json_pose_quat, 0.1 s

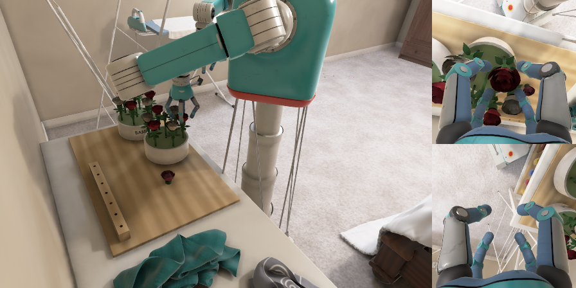R 303 -177 267, 0 0 -100, 93 36 0, 54, tips 0 -33 123, 34 0 123, 0 34 123, -33 0 123. L 302 76 180, 0 0 -100, -96 -28 0, 53, tips 0 33 122, 33 0 123, 0 -33 123, -33 0 122. Base. Camera -41 955 723, 19 -79 -58, -96 -26 4
{"right": {"position": [0.303, -0.177, 0.267], "rotation": [0.000, -0.565, -0.825, -0.003], "gripper": 0.054, "thumb": [0.000, -0.033, 0.123], "index": [0.034, 0.000, 0.123], "middle": [0.000, 0.034, 0.123], "ring": [-0.033, 0.000, 0.123]}, "left": {"position": [0.302, 0.076, 0.180], "rotation": [0.002, -0.800, 0.600, 0.000], "gripper": 0.053, "thumb": [0.000, 0.033, 0.122], "index": [0.033, 0.000, 0.123], "middle": [0.000, -0.033, 0.123], "ring": [-0.033, 0.000, 0.122]}, "base": [0.000, 0.000, 0.000]}

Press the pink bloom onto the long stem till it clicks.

{"right": {"thumb": [0.000, -0.033, 0.122], "ring": [-0.033, 0.000, 0.124]}, "left": {"position": [0.302, 0.076, 0.184], "gripper": 0.054, "thumb": [0.000, 0.033, 0.123], "middle": [0.000, -0.034, 0.123], "ring": [-0.034, 0.000, 0.123]}}
